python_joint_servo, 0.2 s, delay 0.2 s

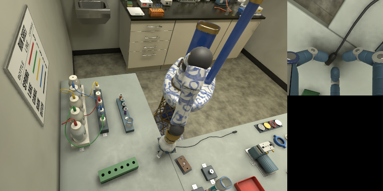R joints -6 46 3 113 -14 18 -27, 489 56 814, 6 -2 -100, 66 75 2, 30, tips 0 -23 133, 20 12 133, -20 11 132. Torso joints 586. Base. Camera 920 17 1706, -64 -20 -74, -43 89 13
arm.servo_j([-0.097, 0.804, 0.060, 1.972, -0.244, 0.316, -0.476])
arm.gripper.move(0.030)
arm.move_thumb(0.000, -0.023, 0.133)
arm.move_index(0.020, 0.012, 0.133)
arm.move_middle(-0.020, 0.011, 0.132)
torso.move(0.586)
base.move(0.000, 0.000, 0.000)

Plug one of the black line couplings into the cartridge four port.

arm.servo_j([-0.117, 0.846, 0.041, 1.961, -0.249, 0.277, -0.460])
arm.move_index(0.021, 0.012, 0.132)
